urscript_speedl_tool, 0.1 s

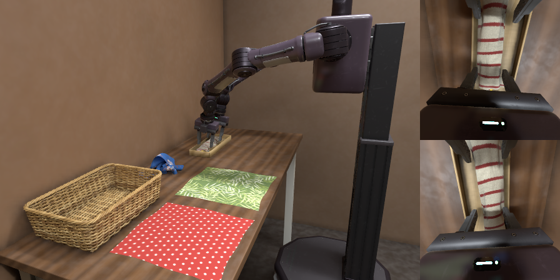R 10 445 1544, -21 98 -6, -91 -17 37, 58. L -36 445 1439, -11 98 19, 91 17 -37, 56. Base. Camera 489, -1 29 96, 100 3 0

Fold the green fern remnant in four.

speedl(in_tool([0.008, -0.012, -0.095, 0.00, 0.00, 0.00]), a=5) # right
rq_move(120) # right
speedl(in_tool([0.012, 0.006, -0.094, 0.00, 0.00, 0.00]), a=5) # left
rq_move(126) # left
set_base([0.000, 0.000, 0.00])
